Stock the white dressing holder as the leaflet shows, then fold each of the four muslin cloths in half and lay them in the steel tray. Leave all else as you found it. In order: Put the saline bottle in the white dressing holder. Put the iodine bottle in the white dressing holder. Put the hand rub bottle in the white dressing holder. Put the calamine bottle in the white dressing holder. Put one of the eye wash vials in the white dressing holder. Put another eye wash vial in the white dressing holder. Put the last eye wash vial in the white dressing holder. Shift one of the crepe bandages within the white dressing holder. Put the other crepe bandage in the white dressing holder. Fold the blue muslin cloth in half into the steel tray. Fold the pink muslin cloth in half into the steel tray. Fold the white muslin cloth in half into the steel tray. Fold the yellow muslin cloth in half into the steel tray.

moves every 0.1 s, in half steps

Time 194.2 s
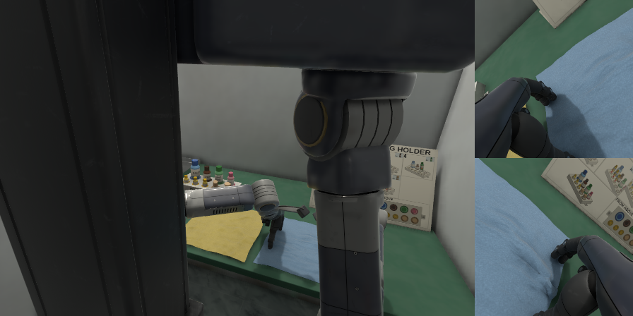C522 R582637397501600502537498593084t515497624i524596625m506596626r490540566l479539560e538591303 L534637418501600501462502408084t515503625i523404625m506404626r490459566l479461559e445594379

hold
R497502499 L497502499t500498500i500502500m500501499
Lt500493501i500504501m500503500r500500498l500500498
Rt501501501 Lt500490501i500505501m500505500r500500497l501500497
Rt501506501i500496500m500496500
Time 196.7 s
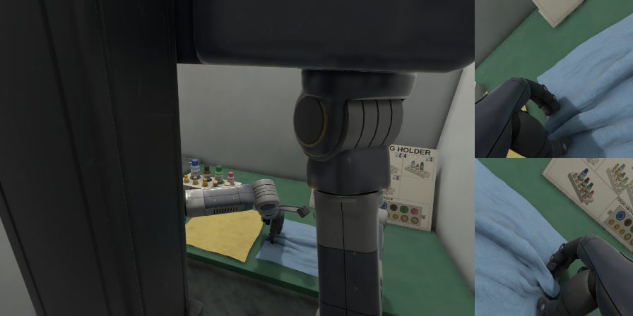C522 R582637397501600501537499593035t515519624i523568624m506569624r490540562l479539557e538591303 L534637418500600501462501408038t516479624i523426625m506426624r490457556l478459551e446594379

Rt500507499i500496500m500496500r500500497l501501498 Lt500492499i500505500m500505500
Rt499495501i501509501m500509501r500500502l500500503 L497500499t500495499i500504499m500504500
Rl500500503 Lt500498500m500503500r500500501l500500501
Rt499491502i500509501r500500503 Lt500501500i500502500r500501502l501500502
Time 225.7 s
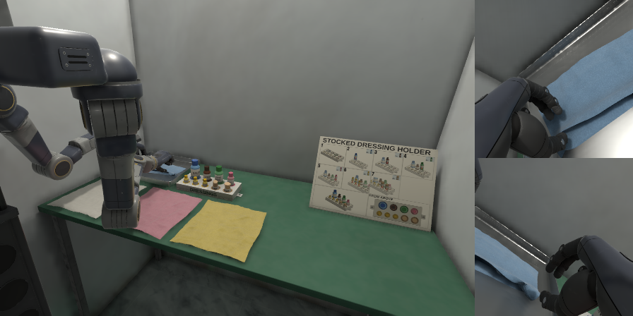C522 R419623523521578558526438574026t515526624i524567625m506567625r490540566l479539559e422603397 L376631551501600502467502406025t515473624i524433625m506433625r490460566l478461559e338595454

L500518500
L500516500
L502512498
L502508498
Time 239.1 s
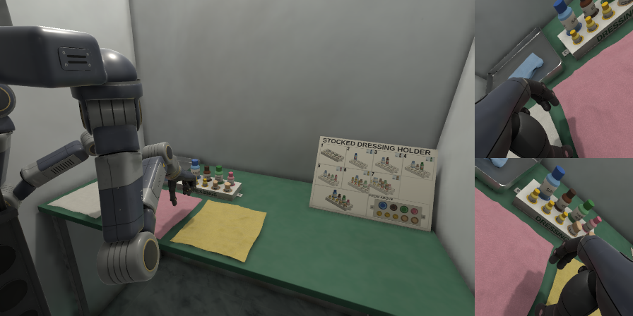C522 R452619447501600502537498593060t515509624i524584625m506584625r490540566l479539559e448597348 L400619467501600502462503407060t515490624i524416625m506415625r490460566l479461559e329605408

R498498498
R498510498 L502510498
R498528498 L502530498
R498542498 L502544500498500500500
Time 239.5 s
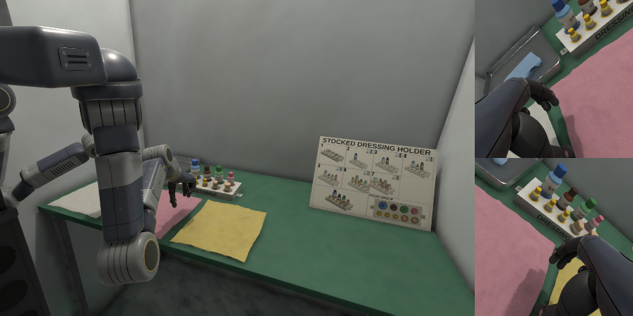C522 R451622447501600502537498593060t515509624i524584625m506584625r490540566l479539559e449596347 L401622467501600502462502407060t515490624i524416625m506415625r490460566l479461559e328605407

R498546498500502500500 L504546500
R498544498 L504544500
R498540498 L504540500
R498530498500500500500 L502530500500502500500
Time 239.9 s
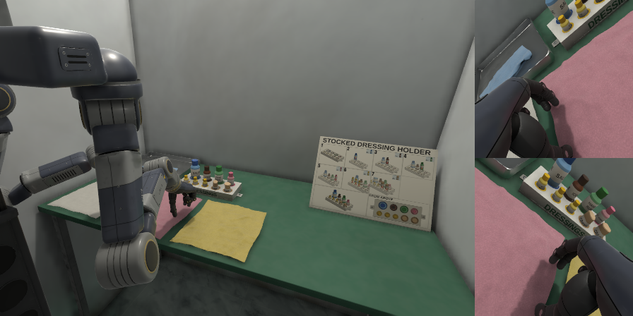C522 R451632447501600502538498592060t515509624i524584625m506584625r490540566l479539559e450595344 L402632467501600501462501407060t515490624i524416625m506415625r490460566l479461559e327604403

R498518498 L500520500
R498510498 L498512500
R500508500 L498508498
R500508500 L498508498
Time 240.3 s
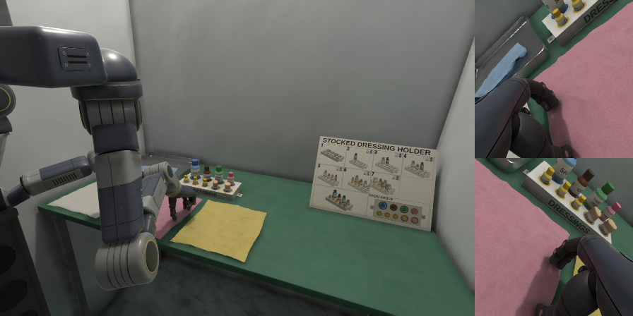C522 R451636447501600502538498592060t515509624i524584625m506584625r490540566l479539559e450594344 L402636467501600501461501408060t515490624i524416625m506415625r490460566l479461559e327604402

R500508498 L500508500
R498506498 L500506500
hold
L498502498
hold
Rt500500501
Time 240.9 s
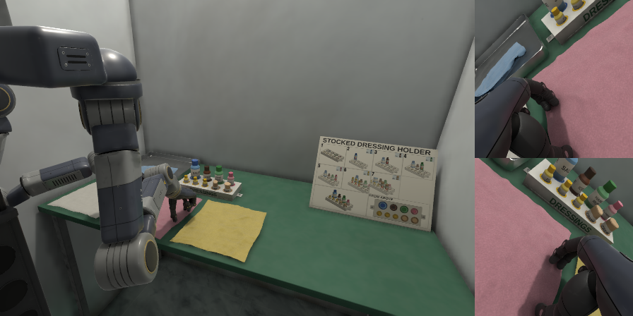C522 R451637447501600502538498592060t515509624i524584625m506584625r490540566l479539559e450594344 L402637467501600501461501408060t515491624i524416625m506415625r490460566l479461559e327604402

Rt500510500i500491500m500492500 Lt500490500i500508500m500508500
R500504498t500513500i500487500m500488500 L500504498t500486500i500512500m500512500
Ri500488500m500488500e508498499 Li500512500m500512500
Rt500502500i500499500m500499500 Lt501500500m500511500e503500490
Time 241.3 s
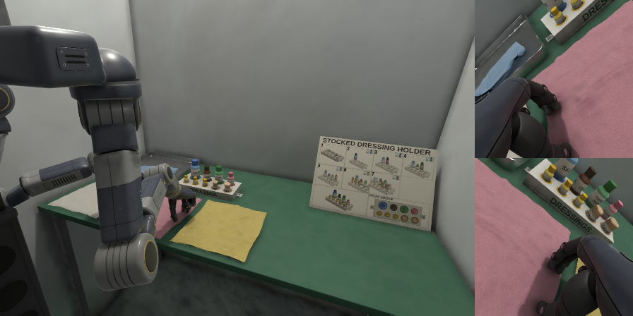C522 R451637446501600501538498592045t515513624i524573625m506573625r490540566l479539559e450594344 L402637467501600501461501408045t514487625i524427625m506426625r490460566l479461559e327604402

Rt500507499i499500500m500500499r500500499l500500499 Lt501495500i500501500m500501500
Rt501512499i500498500m500498499r500500497l500500497 Lt501489499i499503499m500501499r500500497l500500498
Rt501514499m500496499l501500497 Lt501485498i499503499m500500499l501500497
Ri500497500r500500497 Lm500502499r500500497
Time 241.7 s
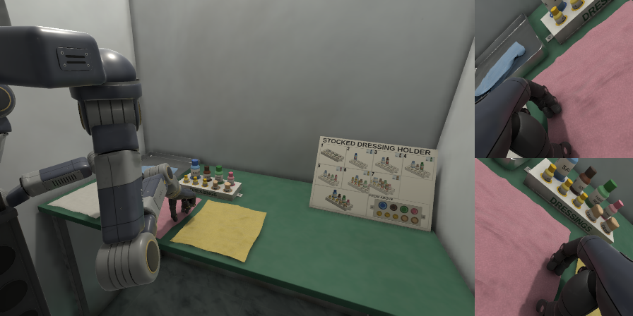C522 R451637446500600501538499592041t515515624i524571625m506571624r490540564l479539557e450594344 L402637467501600501461501408038t515483624i523431625m506430624r490460564l479461558e327604401

Rt501513499i500497500m500497500r500500497l501501498 Lt501488499i500503500m500503500r500500497l501499497
Ri500497500m500497500l500500498 L500504502t501491499i500503500m500503500r500500497
Rt500511499i500497500m500497500r500500497l500500498 Li500503500m500503500r500500497l500500498
Rt500511498i500497499m500497499r500500497l500500498 Lt501491499i500503500m500503500r500500497l500500498
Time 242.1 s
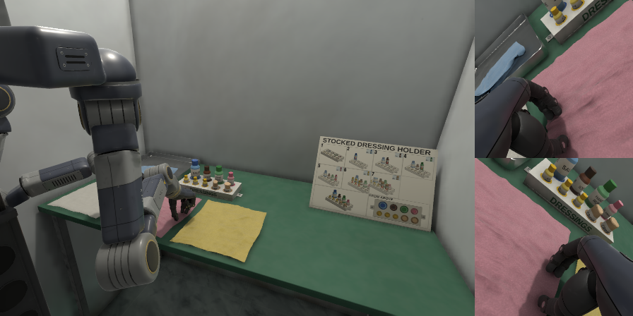C522 R451637446501600501538499592032t515520624i524567625m506568624r491540560l479540555e451594344 L402637467501600501461501408027t515476624i523434625m506433624r490460560l479460555e327604401

Rt500511498i500497499m500497500l500501498 Lt501492499i500504500m500503500l500500498
Rt501510498i500497499m500497500r499501498l500501498 Lr500499497l500499498
R500504502l500501498 Lt500492499i500504500m500503500
Ri500498500m500498500r500501498 Ll500499499
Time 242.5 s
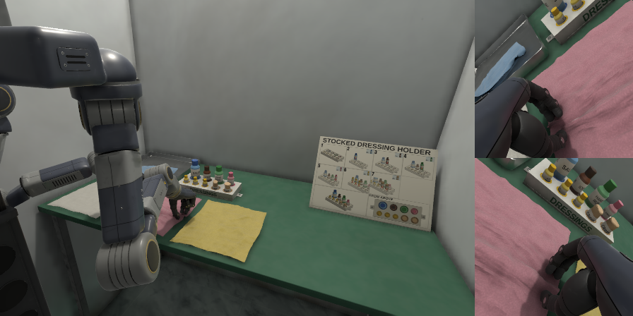C522 R451637446501600502538498592022t515527623i523564624m506564624r490541558l479541552e451594343 L402637467501600501461501408017t516469623i523437625m506436624r490459557l479460552e327604401

Rt501507499m500498500r500501499l500501499 Lt499499500r499498499l500499499
Ri500498500 Lr499498500l500499500
Rm500498500r500502499 L498504498t500502501r500499502l500500502
Rm500499500 Lt500503501m500500501r500501503l501501503
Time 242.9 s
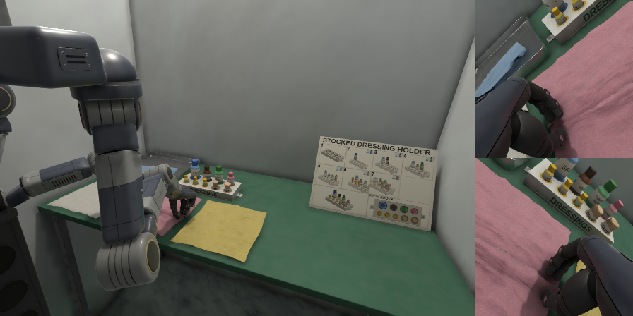C522 R451637446501600502538498592019t515528623i523562624m506562624r490542556l478542551e451594343 L402637468501600501461502408015t516468623i523438625m506438624r490458558l478459553e327604401

Rt500504500i500500501 Lr500501503l501501503
R502504504494500501500t500507499i500499500m500499500r499500501l500500501 L500504498494500503500t500498500i500504500m500502500r500501503
R502504504485500506500t501508499i499497500m500498500r499500500 L500504500485500506500t500493499i500506499m500504499r500499500l501500500
R500502504485500506500t500509498m500497499 L500504500483500506500t500492498m500505498r500499498l500499498
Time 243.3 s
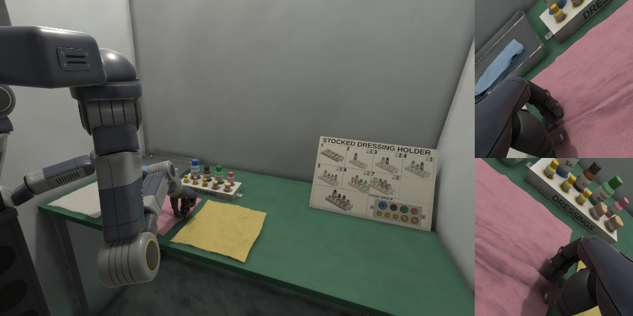C522 R451637447498600495538505592011t516534623i523560624m506560624r490543557l478542552e449596347 L402637468499600495462495408010t516465623i524440625m506440624r490458560l479460555e328605404

R500502502490500503500t500506499i500497500l500500499 Li499507498m500504499
R500504496t500504499i500497500m500498500 Lt500496499m500503500r500499497l500500498
Rm500498500 Ll500500498
Ri500497499m500498500 L497504494498500502500i499504500r500499498
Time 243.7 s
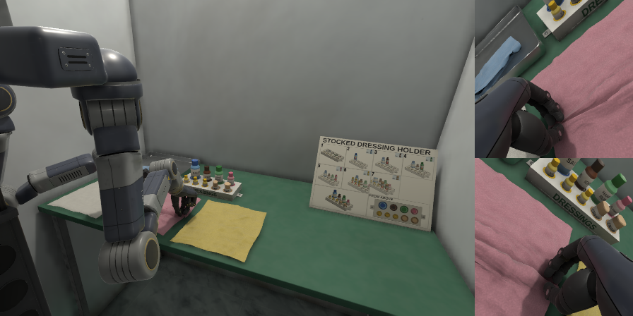C522 R451637447497600493538507592005t516539622i523559625m506557623r489543556l478542551e448598349 L402637468498600493462493408002t516461622i523445624m507443624r490457557l478459552e329605406

Rt500502500i500496499m500498500 Lt500498500i500503500m499502500l500499499
Lm499503499
Rt500502500m500498500 Lt501496499i500503499m500503499
Rt500502500i499496500 Lm500503499
Rm500498500
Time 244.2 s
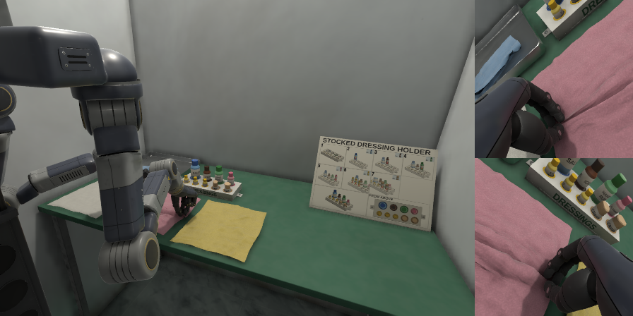C522 R451637447497600493538507592001t516541622i523557625m506555623r489543556l478542551e448598349 L402637468498600493462492408000t515460622i523446624m506445624r490457556l478458551e329605407

Rt500502500i499495499m500498500 Li499503499
Rt500502500m500498500
Ri500495499m500498500
Rt500503499
Ri499495499m500497499
Rt500504499i499495498
hold
Rt501509497i499493498m499495498 Lt501491497i499506498m500505498
Rt501512495i498492497m499493497l501500500 Lt502488495i499508497m500506497
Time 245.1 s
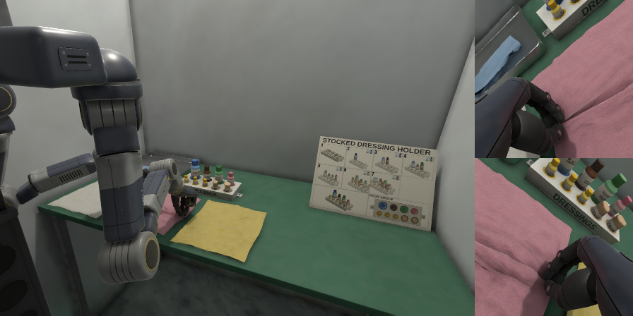C522 R451637447497600493538508592000t516542622i523554625m506553624r489543556l478542551e448598349 L402637468498600493462492408000t515460622i523446624m506446623r490457556l478458551e329605407

Rt501513495i498491497 Lt502487495
Rm500494497
Rm500495498 Lm499505498
R498500496i499491497 L500500496i498508497m499506498
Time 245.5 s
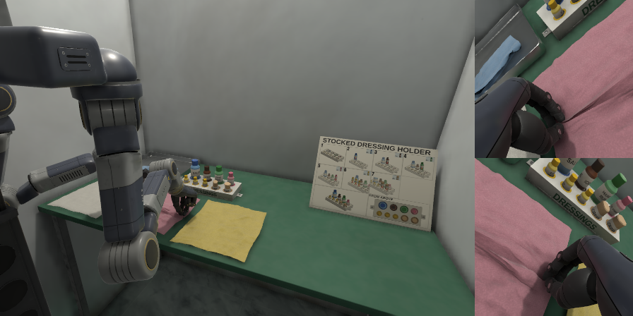C522 R451637447497600493538508592000t516546621i523553625m506550623r489543556l478542551e448598349 L402637468498600493462492408000t516460622i524446624m506447623r490457556l478458551e329605407

R498498496 L500496496t501487495
R498494498t501509496m499496498 L500494496
R498490498t501510496m499495498 L498490498i498509497
R500488498m500496498 L498488498t501490496m500504498
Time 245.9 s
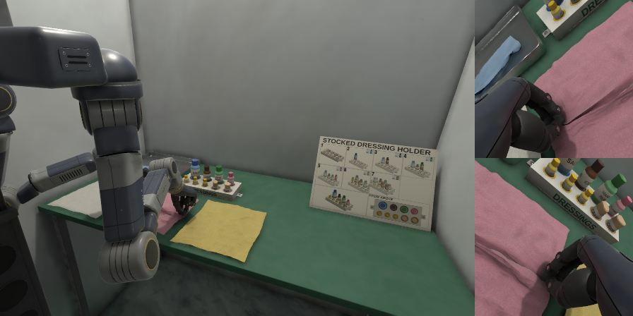C522 R451636447497600492538508592000t516547621i524552625m505548622r489543556l478542551e448598350 L402636467497600492462492408000t516454620i523449624m505450622r490457556l478458551e329605408

R500488498 L500488498
R498486498i497491496m500496498 L500488498i498508497
R498490500 L498490498
Lt499506504i500502501m501500503r500503510l501503509
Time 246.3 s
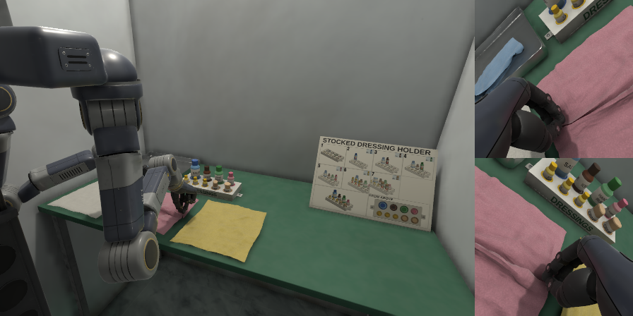C522 R451633447497600492538508592000t516547621i524552625m505547623r489543556l478542551e447598350 L402634467497600492462492408000t516454620i523449625m506450622r490457556l478458551e329605409

Li500501501
Lt499503503
Lt500501501i500502499
Lt500497499i499503499m499502499r500500498l500500498
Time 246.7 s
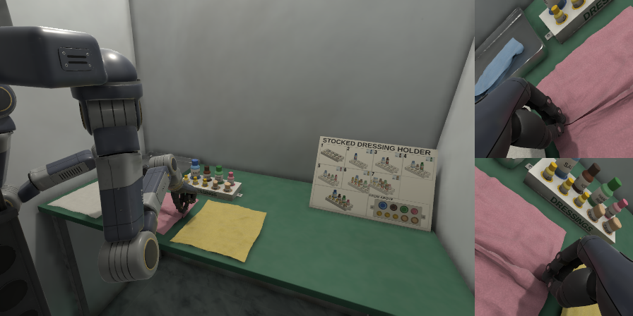C522 R451633447497600492538508592000t516547621i524552625m505547623r489543556l478542551e447598350 L402633467497600492462492408000t516458624i524449626m507450625r490460566l479461560e330605409

Lr500500497
Rt500503499i498494498m500499500r500501498l500501499 Li499503499r500500497l500500497
Rt499497501i499497499m500502501 Lm500501499r500500498
R500500504506500497500t499490502i500504501m501509503r500499500l500499500 L500502500506500497500t500505501i501496501m501494501r500500499
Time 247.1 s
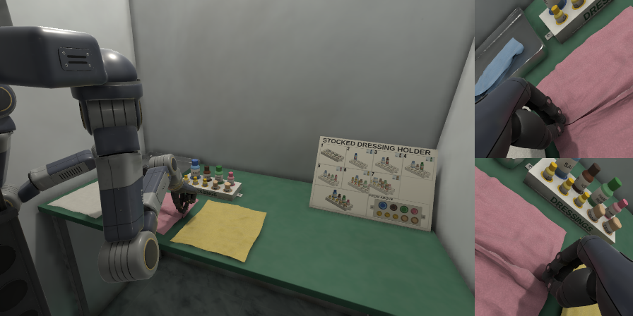C522 R451633447497600492538508592000t516546621i524553625m505548623r490543555l478543550e447598350 L402633467497600492462492408000t515458624i524449626m506450625r490460563l479461557e330605409

R499502510513498494500t498475503i502518502m501521503r500497505l501499503 L500504500512498497500t499519502i502482502m501480502r500500502l500500502
R499502508t498465503i501529501m500531503r500497510l501497509 L500504498510498497500t499529501i500472500m501469501
R500500500504500500500t499472501i499522500m500523500 Lt500525499i500478499m500476499
Ri498515498m500517499 L498500500t500514499i499485498m499486499r500500502l500500501
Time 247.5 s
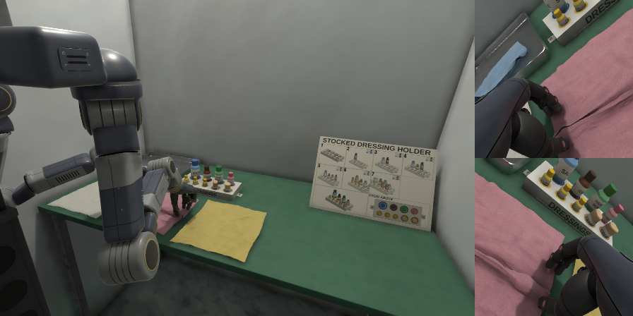C522 R452634449499600498538502593048t514515625i525578627m506577626r490540564l478539557e448597348 L402634468499600498463498407045t515483625i524425626m507422626r490460565l478461559e328605405

Rm500508499r500500502
Rt501499500 Lm500498500
Rt501500500r500500501
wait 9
R498500500 L498500498
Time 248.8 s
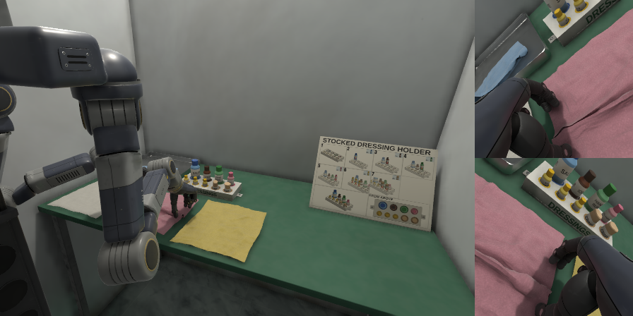C522 R452634449499600498538502593060t515509624i524584625m506585626r490540566l478539559e448597348 L402634468499600498463498407056t515489625i524418625m506417626r490460566l478461559e328605405

hold
R498500500
L498498500
hold
Rt500504500i500497500m500497500 Lt500496500i500503500m500504500
R496498497502500500500t500505500i500495500m500495500 L498500496504500500500t500494500i500505500m500505500
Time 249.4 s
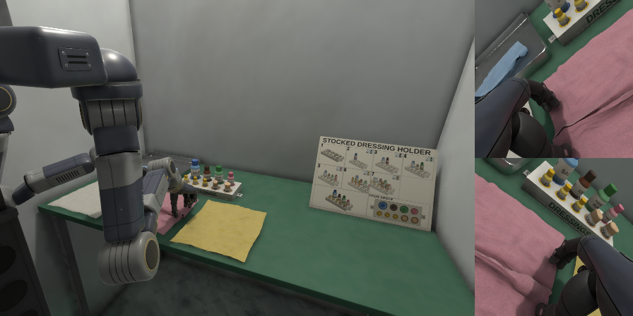C522 R451634449499600498538502593059t515510624i524584625m506584626r490540566l478539559e448597348 L402634468499600498463498407054t515488625i524419625m506418626r490460566l478461559e328605405

R493498495506500497500t500502500i500499500m500499500 L497500494506500497500i500505500m500505500
Rt500506500i500497500m500497499r500500499 L499498494t500496500i500505500m500506500
R498500496t500501500i500499500m500499500r501500500 Lt500496500i500504500
Rt500505500i500496500m500496500r500500499 Li500502500m500502499
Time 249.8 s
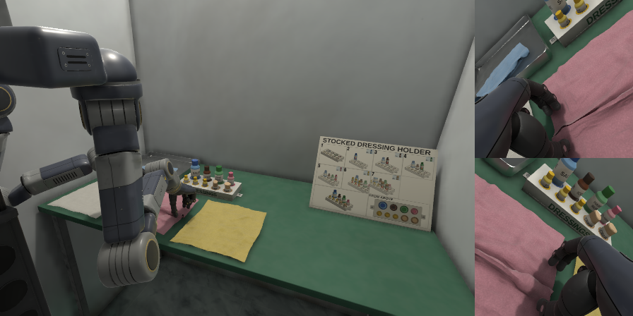C522 R451634448500600501538499593049t515516624i524580625m506580625r490540565l478539559e449596346 L402634467501600501463501407041t515482625i524425625m506426626r490460566l478461559e328604403

Rt500499500i500499500m500499500r500500501l500500501 Lt500499500i500502500m500501500
Lt500497500m500502500
R500500498i500501500 L498502498t500499500m500501500
R500504498 L498504498
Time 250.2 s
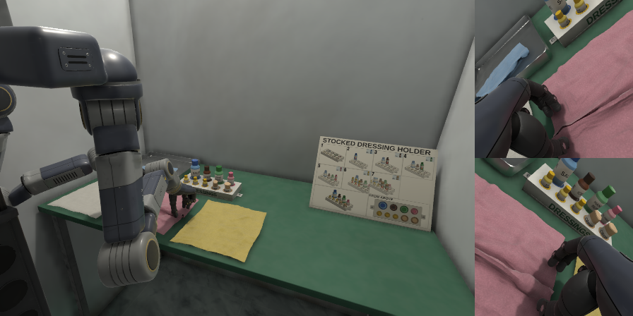C522 R451634448500600501538499593049t515515624i524579625m506579625r490540566l478539560e449596346 L402634467501600500463501407037t515479625i524427625m506427625r490460566l478461559e328604402

R500506500 L498506500
R498506500 L500506500
R498504498 L500506498
R500502498
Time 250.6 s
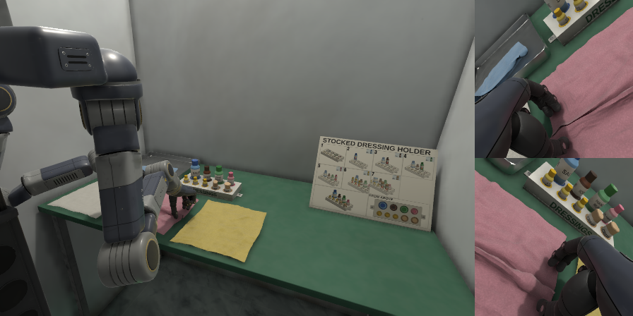C522 R451636449500600501538499593049t515515624i524579625m506579625r490540566l478539560e449596346 L402636468501600500463501407037t515479625i524427625m506427625r490460566l478461559e327604402

R500500498
hold
hold
R498502500 L498504498
R498506500 L498508498
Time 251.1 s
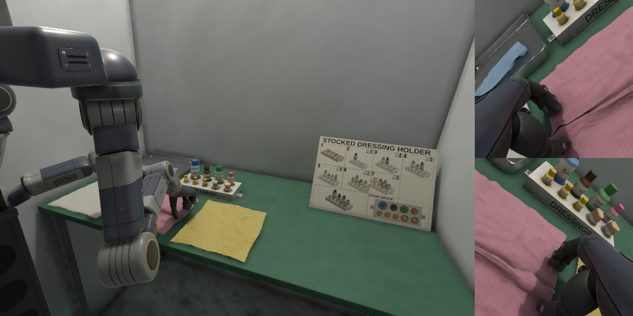C522 R451636449500600501538499593049t515515624i524579625m506579625r490540566l478539560e449596346 L402636467501600500463501407037t515479625i524427625m506427625r490460566l478461559e327604402

R498508498 L498508500
R500508498 L500506500
R500506498
Rt500499500 L498506498
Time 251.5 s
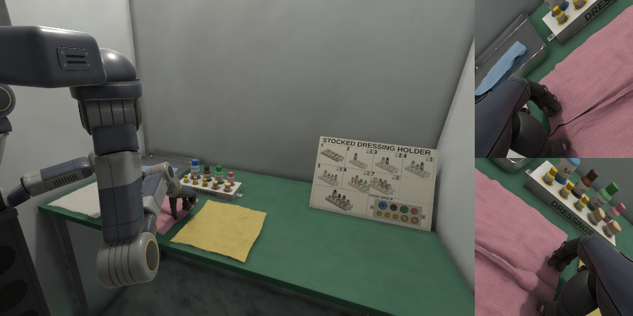C522 R451637449500600501538499593049t515515624i524579625m506579625r490540566l478539560e449596346 L402637468501600501463501407038t515480625i524427625m506427625r490460566l478461559e327604402

hold
hold
Rt500504500i500496500m500496500 Lt500496500i500504500m500504500
Ri500495500 Lt500495500i500505500m500505500
Rt500505500i500495500m500495500 Li500505500m500505500
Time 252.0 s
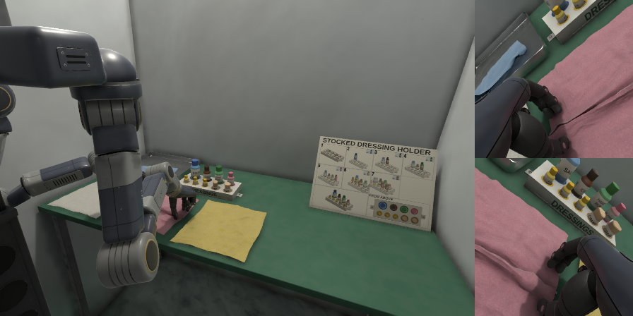C522 R451637448500600501538499593045t515516624i524575625m506576625r490540566l478539560e449596346 L402637467501600500463501407033t515479625i524431625m506431625r490460566l478461559e327604402

Ri500495500m500495500 Lt500494500i500505500m500505500
Ri500495500m500496500 Lt500494500i500505500m500505500
Ri500495500m500495500 Lt500498499i500505500m500505500
Rt500500501i500495500m500495500 Li500505500m500505500
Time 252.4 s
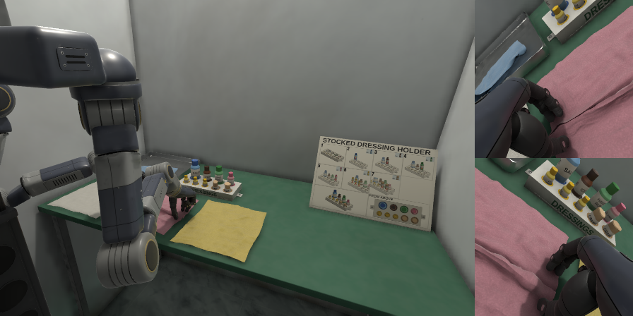C522 R451637448500600501538499593039t515516624i524570626m506571625r490540566l478539560e449596346 L402637467501600500463500407026t515478625i524437625m506437625r490460566l478461559e327604402

Ri500495500m500495500 Li500505500m500505500
Ri500494500m500495500 Lt500498500i500505500m500505500
Ri500494500m500495500 Lt500499500i500506500m500505500
Rt500501499i500494500m500495500 Li500506500m500506500
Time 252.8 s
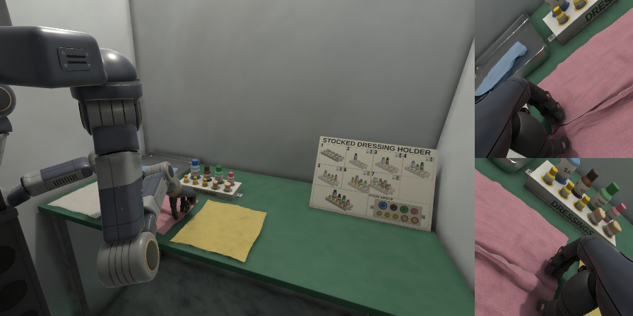C522 R451637449500600501538499593033t515515625i524563626m506565625r490540566l478539560e449596346 L402637468501600501463501407022t515478624i524443626m507440626r490460566l478461559e327604402

Ri500494500m500495500 Li499507500m500506500
Ri500494500m500495500 Li499507499m500501499
Ri500493499m500495500 Li500507499
Rm500495500 Lt500495500i500503499m499505499
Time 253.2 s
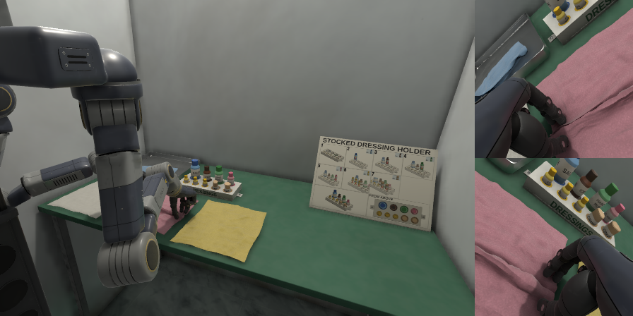C522 R451637449500600502538498593028t515516624i525558626m506559625r490540566l478539560e449596346 L402637468501600501463501407016t515477624i524451625m507441625r490460566l478461559e327604401

Ri499498499m500495500 Lt501491499i499502499m499507498r500500498l501499499
Rm500495500 Lt501487497i498503498m499509497r500500497l501499497
Rm500495500 Lt501488497i499504498m500508497
Rt500505500i500499500m500498499 Lt501490498r500500497l501500498
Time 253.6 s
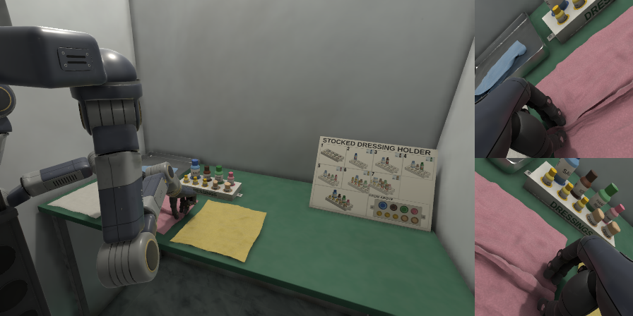C522 R451637449501600502538498593025t515516624i523557625m506556626r490540566l478539560e449596346 L402637467501600501463501407003t515470623i523453624m506449623r490460563l479460557e327604401

Rt501509500i500496499m500496498r500500499l501500499 Lr500500497l500500498
Rt501513499i499494499m500494497r500500497l501500497 Li499504499m500503499r500500497l500500498
Rt501514498i499494498 Lt501492498r500500497l500500498
Rt501513498i499495499m500495499r500500497l501500497 Lr500500497l500499498
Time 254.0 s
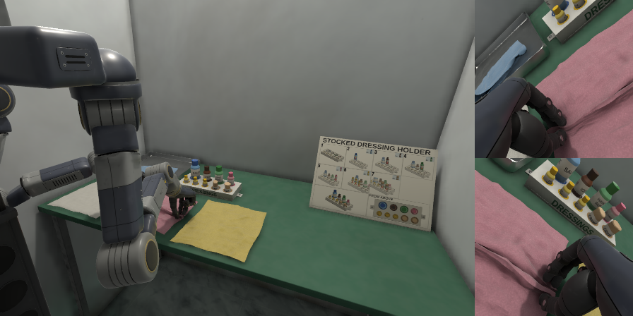C522 R451637448500600501538499593011t515524624i523551624m506550623r490540564l479539557e449596346 L402637467501600501463501407002t515469623i523454624m507450623r490460560l479460554e327604401

Rt501511498r500500497l501500498 Lt501491498m499503499l500499498
Rt501509499i500497500m500497500r500500497l501500498 Lr500499498l500499498
Rt501509499i500497500m500497499r500500497l500500498 Li499504498m499504499l500499498
Rt501510499i500497500m500496499r500500497l500500498 L500504500502500500500
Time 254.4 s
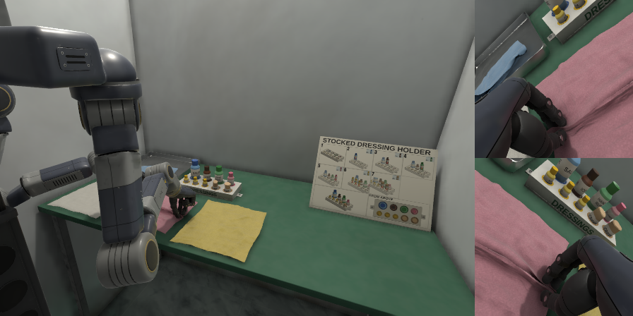C522 R451637448500600501538499593005t515527624i523547624m506547624r490540560l479540554e449596346 L402637467501600501463501407002t515469624i523454624m506451624r491459557l478459551e327604401

Rt501511498i499496499m500495499l500500498 Lr499499499
Rr500501498l500501498 L500506498502500500500
Rt501511498i499496499m499495499r500501498 Lr499499499
R500506500502500500500l500501499 L500506500504500500500r500498499
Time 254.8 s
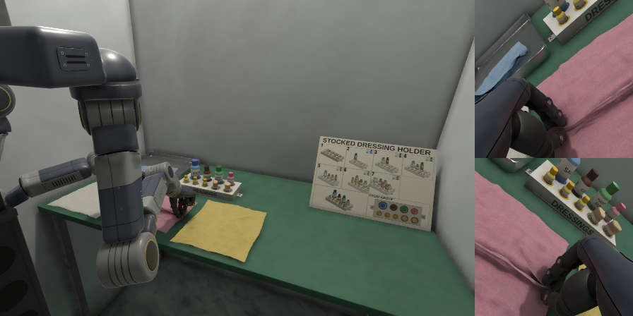C522 R451637448500600501538499593002t515529624i522545624m506545624r490540557l479540552e449596346 L402637467501600502463503407002t515469624i524454624m506451624r490458556l478458551e327604401

Rt501512497i499496498r500501499l500501499 L500506500
R500506500502500498500 L500506498504500498500
R500506500502500498500t501512497r499501499l500501499 L500506500504500498500
Rr499501499
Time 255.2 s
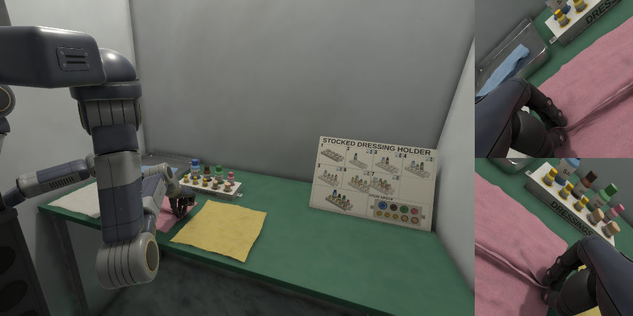C522 R450637448501600503538497593001t515529624i522545623m506545625r490541556l478542551e450595345 L402637467502600505463506407002t515470624i524454624m506451624r490457556l478458551e326604399

R502506500504500500500r500502499 L500506500502500500500
R502506500504500498500
R502506500504500498500
R502508500
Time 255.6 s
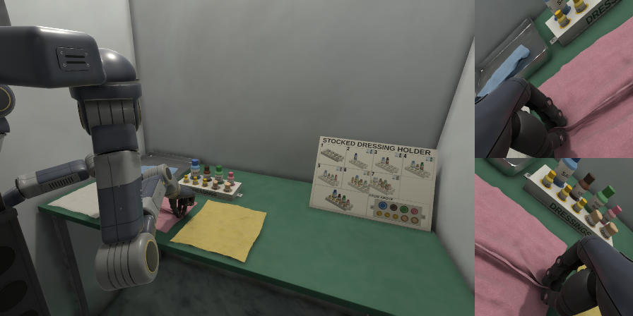C522 R450637448502600505537494593001t515529624i522544623m506545625r490543556l478542551e450595344 L402637467503600506463506407001t515469624i524454624m506452624r490457556l478458551e326603398

hold
Rr499500500
Lt501491498
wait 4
R502504500 L500504502
R502502500 L500500502
R502500500 L500498502
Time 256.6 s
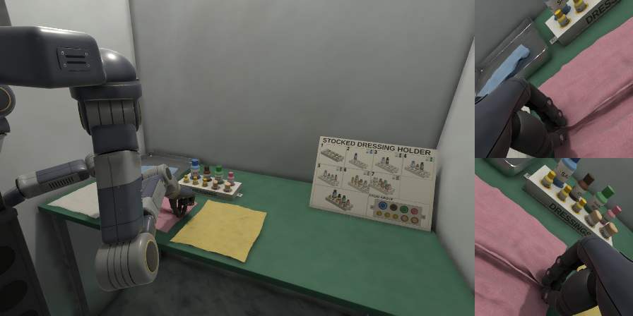C522 R451636448502600505537494593000t515531624i522545623m506545625r490543556l478542551e450594344 L402637467502600505463506407001t516469624i524454624m506452624r490457556l478458551e326604398

R500496500 L500496500
R500494498 L500492498t500491498m500503499
R500490498502500500500 L500488498
R500488498 L498486498
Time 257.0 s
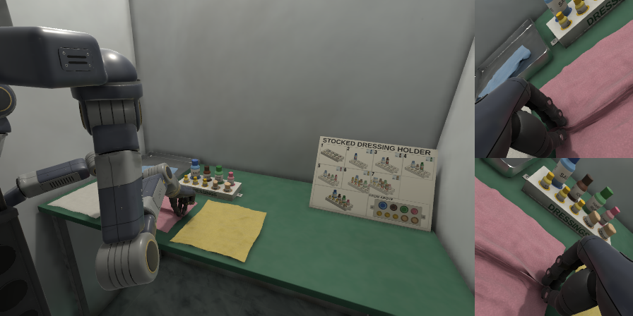C522 R451635448502600506537494593000t515531624i522545624m506545625r490543556l478542551e450594344 L402635468502600506463506407001t516468624i524454624m506452624r490457556l478458551e326604399

R498486498 L498486498t500491497
R498484498 L500484498m500504498
R498480500 L500482498
R500476500 L498478500
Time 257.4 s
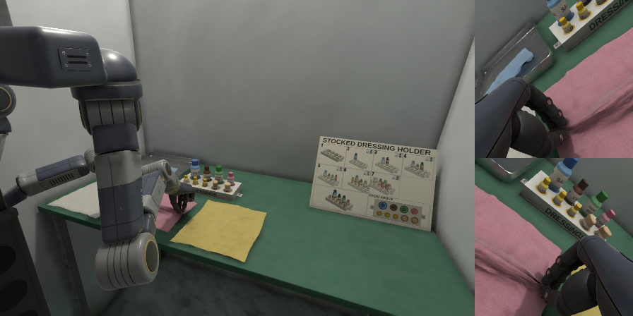C522 R451632448502600506537494593000t515531624i522545624m506545625r490543556l478542551e450595344 L402632467503600506463506407000t516469624i524454624m506452624r490457556l478458551e326604400

R500476498 L498478500
L500484498
R498496498
hold
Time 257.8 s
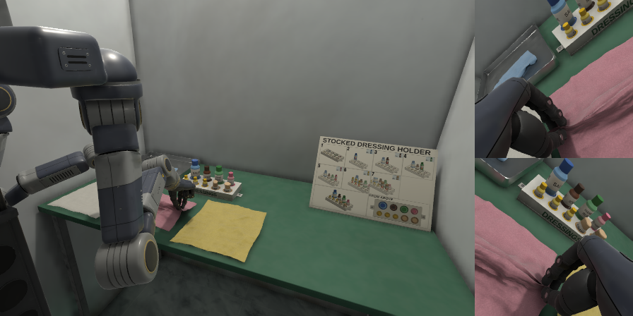C522 R451629448502600506537494593000t515531624i522545624m506545625r490543556l478542551e449595344 L402629467503600506463506407000t516469624i524454624m506452624r490457556l478458551e327604402

hold
hold
R500472500 L498474500502500500500
R500446500502500498500e500508512 L498448500
R500438498504500498500e500508516 L498436498504500498500
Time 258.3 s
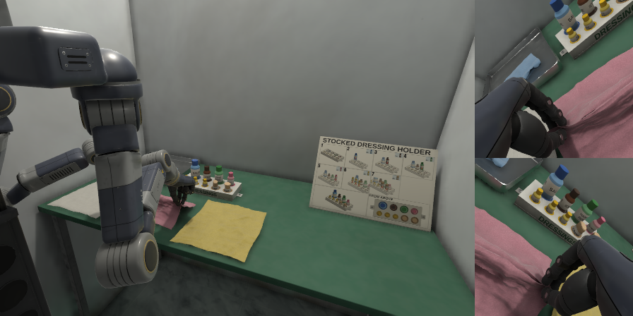C522 R451623448503600507537493592000t515531624i522545624m506545625r490543556l478542551e449596346 L402623468503600507463507408000t516469624i524454624m506452624r490457556l478458551e328605404

R498438498504498498500 L496438499
R496438500 L494438501502498500500
R491440505504500500500 L491440505504498500500
R472448522508500497500 L472448520508500497500
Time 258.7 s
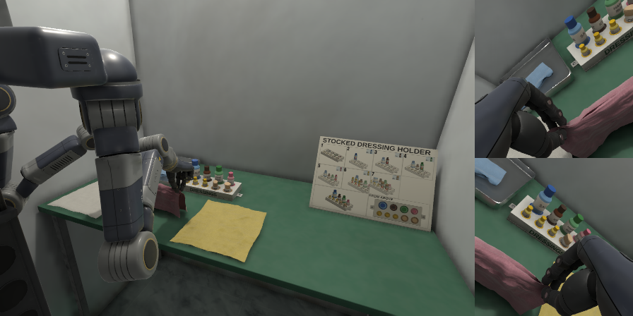C522 R450609449503599510537490592000t515531624i523545624m506545625r490543556l478542551e446599352 L401610468504599509464510407000t516469624i524454624m506452624r490457556l478458551e330606413

R452456538509498495500 L452456534510500497500
R438466548510498497500 L437466544510498497500
R432474551510498497500 L432472549509498495500
R432476551511498495500 L430476549512498497500
